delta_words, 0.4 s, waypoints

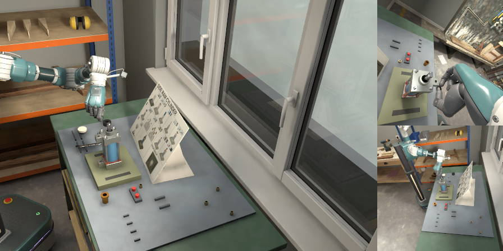R -314 879 1327, 0 100 -1, -1 -1 -100, 3, tips 18 33 106, 19 58 108, 6 45 66, -10 42 59, -22 41 54. Base. Camera 1920, 3 56 83, 100 -6 0

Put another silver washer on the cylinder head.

R left 1 down 30 near 15 cw 6 close 3t500502498i501497498m500500500r500500500l500500500 B500500500
